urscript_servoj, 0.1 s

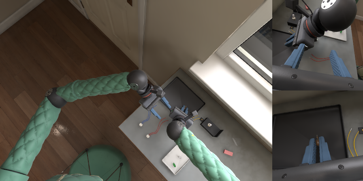R joints 23 110 -39 141 44 -62 -81, 527 -572 35, 55 -37 -75, -59 -80 -5, 9. L joints 67 -9 -62 92 101 -77 141, 501 -442 156, -56 -60 -58, -73 68 0, 59. Torso joints 465. Camera 416 -331 1018, 21 2 -98, 2 -100 -2
servoj([0.3983, 1.9213, -0.6819, 2.4622, 0.7647, -1.0858, -1.4135]) # right
rq_move(233) # right
servoj([1.1758, -0.1528, -1.0829, 1.6097, 1.7641, -1.3490, 2.4669]) # left
rq_move(118) # left
set_torso([0.465])

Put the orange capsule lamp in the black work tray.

servoj([0.3716, 1.8980, -0.6740, 2.4633, 0.7284, -1.1238, -1.4299]) # right
rq_move(240) # right
servoj([1.1765, -0.1536, -1.0817, 1.6094, 1.7653, -1.3493, 2.4673]) # left
